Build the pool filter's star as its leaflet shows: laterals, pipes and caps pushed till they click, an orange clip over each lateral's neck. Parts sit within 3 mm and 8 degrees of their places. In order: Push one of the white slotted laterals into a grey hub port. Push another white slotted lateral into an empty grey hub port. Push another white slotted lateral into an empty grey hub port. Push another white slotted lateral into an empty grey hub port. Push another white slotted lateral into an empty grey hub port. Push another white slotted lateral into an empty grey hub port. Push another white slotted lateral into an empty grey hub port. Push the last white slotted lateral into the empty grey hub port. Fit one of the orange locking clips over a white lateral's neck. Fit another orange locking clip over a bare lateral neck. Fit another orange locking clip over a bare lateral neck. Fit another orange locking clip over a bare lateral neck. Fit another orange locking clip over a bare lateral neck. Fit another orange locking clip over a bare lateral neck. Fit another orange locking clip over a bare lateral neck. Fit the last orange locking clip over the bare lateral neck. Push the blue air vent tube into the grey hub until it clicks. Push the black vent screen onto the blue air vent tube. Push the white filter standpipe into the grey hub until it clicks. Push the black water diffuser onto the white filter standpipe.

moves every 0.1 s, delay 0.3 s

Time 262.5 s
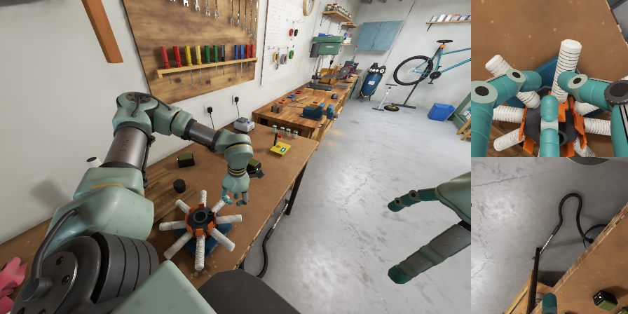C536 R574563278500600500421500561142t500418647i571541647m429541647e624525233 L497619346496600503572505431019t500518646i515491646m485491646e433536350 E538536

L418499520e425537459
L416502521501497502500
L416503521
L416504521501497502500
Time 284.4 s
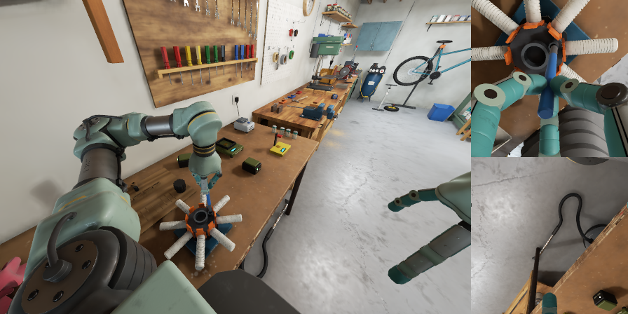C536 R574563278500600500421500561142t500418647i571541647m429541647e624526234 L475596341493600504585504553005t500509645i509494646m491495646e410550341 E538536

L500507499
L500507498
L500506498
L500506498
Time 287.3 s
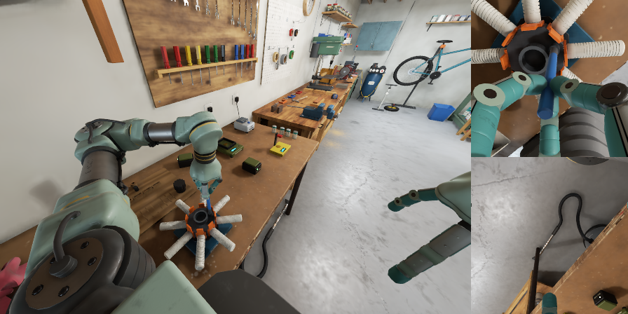C536 R574563278500600500421500561142t500418647i571541647m429541647e624526233 L474602340492600503584505553004t500509645i509494645m491495645e409552341 E538536

L500498498
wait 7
Lt500471479i464522464m536520464
Lt500485491i480512486m520511486
Lt500501500i499500500m501500500
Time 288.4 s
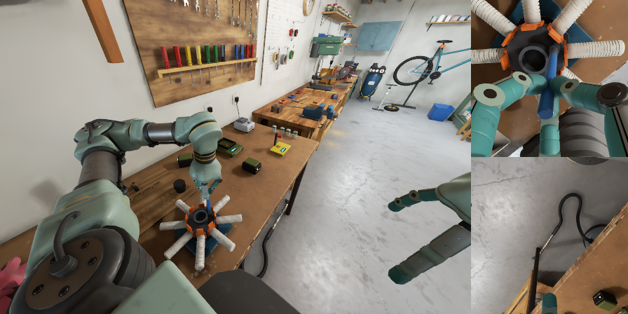C536 R574563278500600500421500561142t500418647i571541647m429541647e624526233 L474602340493600503584505553005t500509645i509494646m491495645e409552341 E538536

Lt500501500i501499500m499499500
L500499498t500502500i502499500m498499500
Lt500503499i502499499m498499499
Lt500507500i506497500m494496500
Lt500508501i506497500m493496500
Lt500505502m495497501
Lt500502501
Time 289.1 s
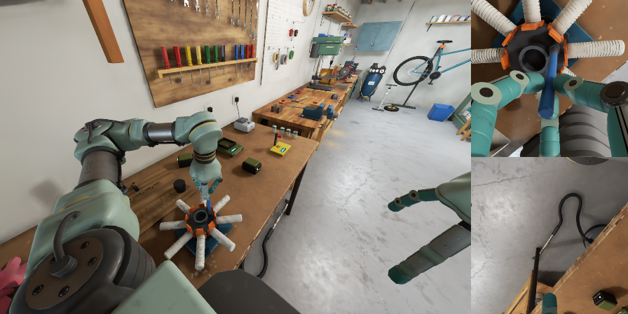C536 R574563278500600500421500561142t500418647i571541647m429541647e624526234 L474602341493600503584505553011t500513645i512493646m488494646e409552341 E538536

hold
L501486499
L501467499t500501500m499499500
L496457501t500506500i504497500m495497500
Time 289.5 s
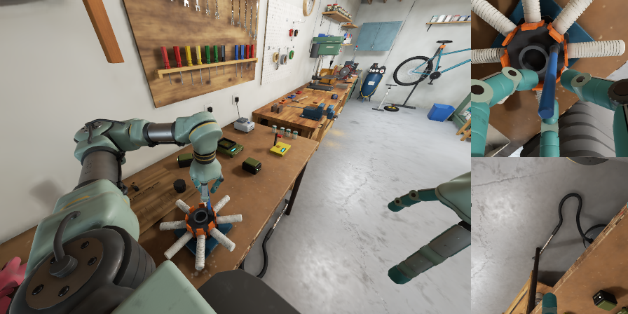C536 R574563278500600500421500561142t500418647i571541647m429541647e624526234 L474602340493600503584505553025t500520647i518490646m482490646e409552341 E538536

L487458504
L470474512
L451492521
L436509528
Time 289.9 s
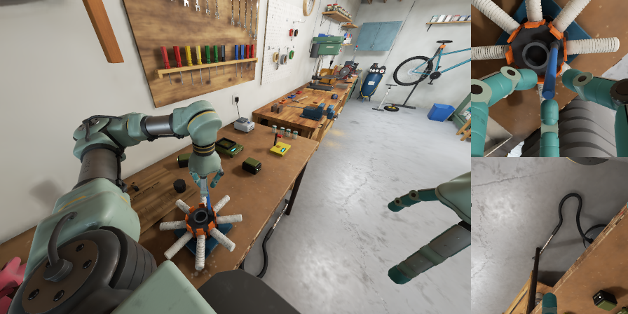C536 R574563278500600500421500561142t500418647i571541647m429541647e624526234 L474594341493600503584505553030t500523646i520488646m480488646e410550341 E538536

L427520532
L425527533501500500500
L425531533
L426534532501500500500
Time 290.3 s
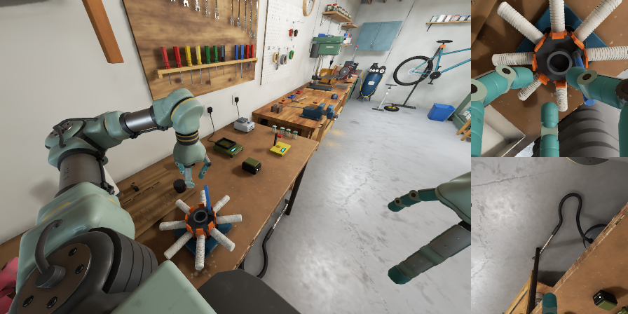C536 R574563278500600500421500561142t500418647i571541647m429541647e624526234 L460591347493600503584504553036t500526646i522487646m477487647e400550334 E538536

L427535532
Re500501501 L427536531e477510466
L427537531501500500500
L427538532
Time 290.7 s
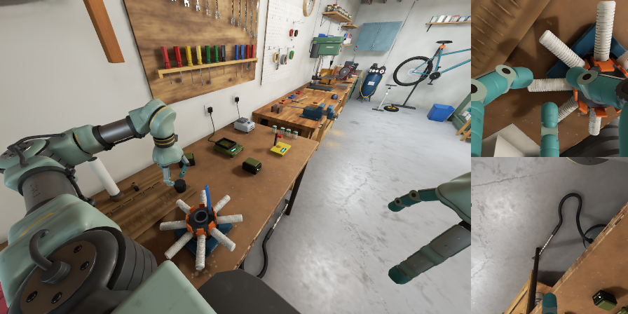C536 R575563278500600500421500561142t500418647i571541647m429541647e625526234 L438601358494600503584504553036t500526646i522487646m477487647e386555319 E538536

L427538532
L428538531e496506491
L428538531502500500500
L429538531
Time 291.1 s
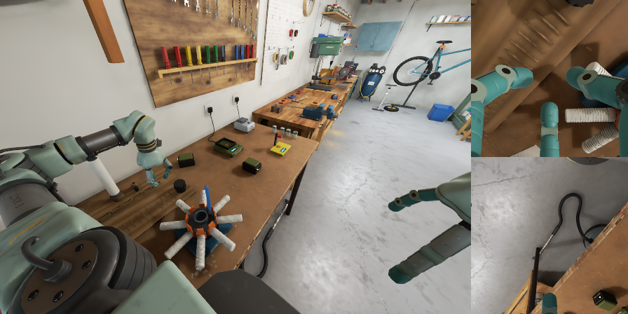C536 R575563278500600500421500561142t500418647i571541647m429541647e625526234 L416613368494600503584503554036t500526646i522487646m477487647e380557309 E538536

L429537531
L431535530
L436532528
L447529524
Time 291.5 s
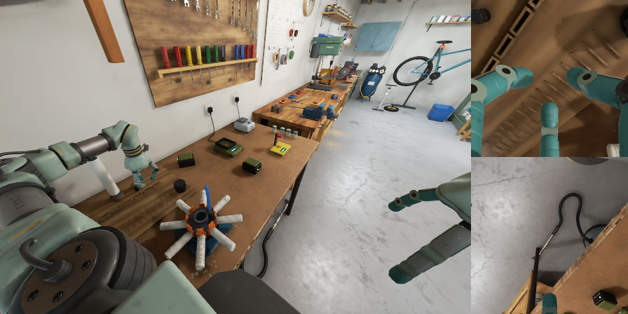C536 R575563278500600500421500561142t500418647i571541647m429541647e625526234 L395625377495600503584503554036t500526646i522487646m477487647e379559307 E538536

L459526518
L473520511
hold
L493504502
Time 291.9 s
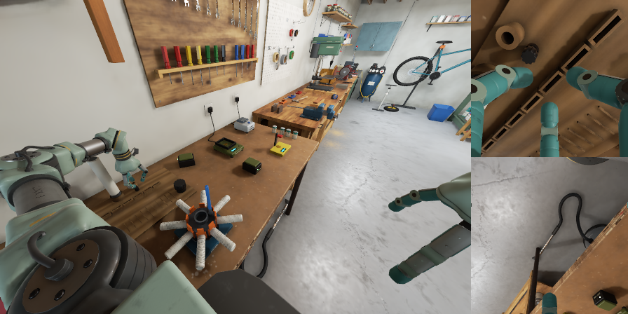C536 R575563278500600500421500561142t500418647i571541647m429541647e625526233 L376635386495600503584502553036t500526646i522487646m477487647e383559314 E538536

hold
hold
hold
L501499498
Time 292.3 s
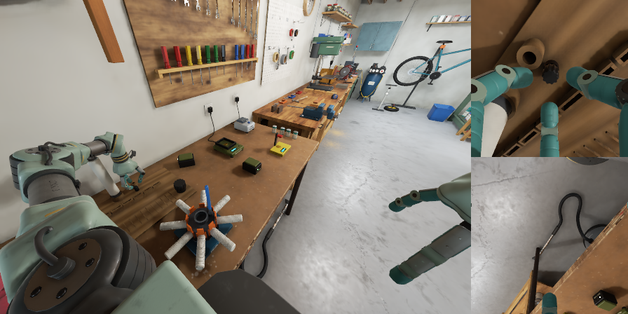C536 R575563278500600500421500561142t500418647i571541647m429541647e625526233 L371640388494600504584503554036t500526646i522487646m477487647e386559319 E538536

L501504498
L501510497
L501515497
L501517498
L501515498
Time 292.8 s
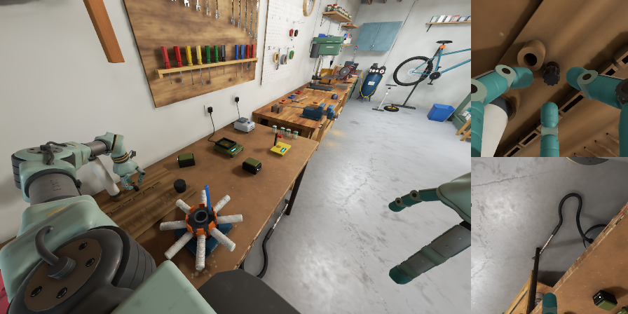C536 R575563278500600500421500561142t500418647i571541647m429541647e625526233 L371641388494600504584503554036t500526646i522487646m477487647e387559320 E538536

L501513498500500499500t500496500i503500501m503502500
L501512497t500495500i505499503m504502500
Li506498503m504502500
Lt500495500i506497504m504502500
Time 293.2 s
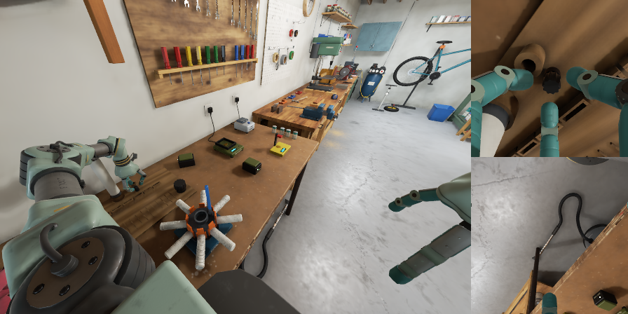C536 R575563278500600500421500561142t500418647i571541647m429541647e624526234 L370644389493600505584503554035t500526646i521487644m477487647e388559322 E538536

L502510497t500495500i507497505m504503500
Lt500495500i508497505m504503500
Lt500495500i508497506m504503500
Lt500495500m505502500
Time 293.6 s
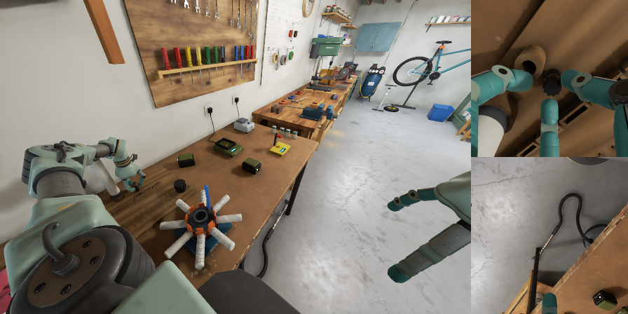C536 R574563279500600500421500561142t500418647i571541647m429541647e624526235 L370645390493600506584503554028t500520646i521486641m482489647e388559324 E538536

Lt500497500i509497506m502501500
Lt500488493i493506501m516510490
Lt500476484i478515491m530518475
Lt500468476i467521480m538523462
